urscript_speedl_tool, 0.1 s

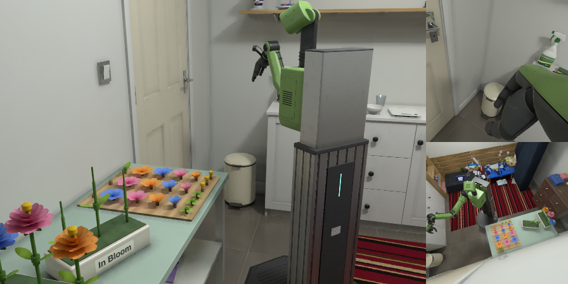R 222 313 2141, -37 93 3, 7 -1 100, 15, tips 15 26 124, 15 68 126, 6 43 74, -10 40 66. Base. Camera 643, 0 30 95, 100 1 0

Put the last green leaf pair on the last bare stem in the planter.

speedl(in_tool([0.043, -0.034, 0.003, -0.04, -0.05, -0.02]), a=5)
rq_move(216)
set_thumb([0.000, 0.000, 0.000])
set_index([0.000, 0.000, 0.000])
set_middle([0.000, 0.000, 0.000])
set_ring([0.000, 0.000, 0.000])
set_base([0.007, 0.000, 0.66])
